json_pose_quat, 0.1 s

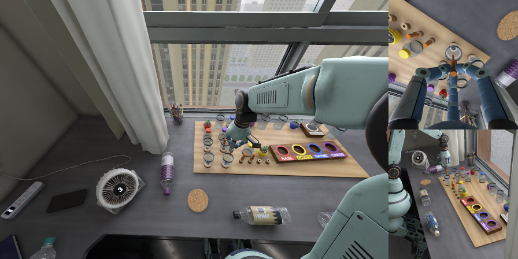R 399 41 199, 0 0 -100, 0 100 0, 9, tips 0 -13 146, 11 7 146, -11 6 146. Base. Camera 55 212 691, 67 1 -74, 2 -100 0
{"arm": {"position": [0.399, 0.041, 0.199], "rotation": [0.000, 0.001, -1.000, 0.001], "gripper": 0.009, "thumb": [0.000, -0.013, 0.146], "index": [0.011, 0.007, 0.146], "middle": [-0.011, 0.006, 0.146]}, "base": [0.000, 0.000, 0.000]}

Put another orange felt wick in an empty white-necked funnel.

{"arm": {"position": [0.400, 0.043, 0.184], "gripper": 0.000, "thumb": [0.000, -0.008, 0.144], "index": [0.006, 0.004, 0.143], "middle": [-0.006, 0.004, 0.144]}}
